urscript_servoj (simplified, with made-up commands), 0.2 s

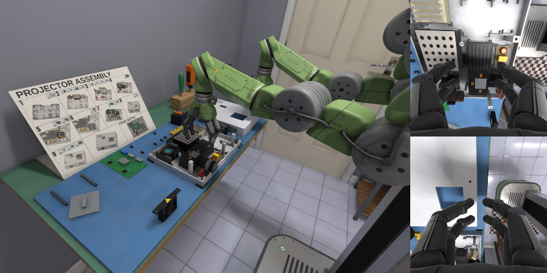R joints 9 -26 94 43 123 144 -68, 471 -258 129, 1 0 -100, -100 -4 -1, 14, tips 18 -15 146, 18 15 146, -18 16 146, -18 -15 146. L joints -14 2 82 16 43 -124 57, 551 83 97, -1 1 -100, -100 -1 1, 75, tips 19 41 146, 18 -50 147, -18 -46 147, -18 40 146. Torso joints 680. Base. Camera 213 622 506, 43 -73 -53, -84 -54 6
right: servoj([0.1487, -0.4615, 1.6455, 0.7560, 2.1531, 2.5083, -1.1833])
right: rq_move(226)
right: set_thumb([0.018, -0.015, 0.146])
right: set_index([0.018, 0.015, 0.146])
right: set_middle([-0.018, 0.016, 0.146])
right: set_ring([-0.018, -0.015, 0.146])
left: servoj([-0.2372, 0.0338, 1.4270, 0.2707, 0.7471, -2.1569, 0.9987])
left: rq_move(104)
left: set_thumb([0.019, 0.041, 0.146])
left: set_index([0.018, -0.050, 0.147])
left: set_middle([-0.018, -0.046, 0.147])
left: set_ring([-0.018, 0.040, 0.146])
set_torso([0.680])
set_base([0.000, 0.000, 0.0000])

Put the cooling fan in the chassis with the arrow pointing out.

right: set_middle([-0.018, 0.016, 0.147])
right: set_ring([-0.018, -0.016, 0.146])
left: servoj([-0.2376, 0.0381, 1.4416, 0.2587, 0.7580, -2.1751, 1.0102])
left: rq_move(121)
left: set_index([0.018, -0.042, 0.146])
left: set_middle([-0.018, -0.041, 0.147])
left: set_ring([-0.018, 0.041, 0.147])
set_base([0.000, 0.000, 0.0004])
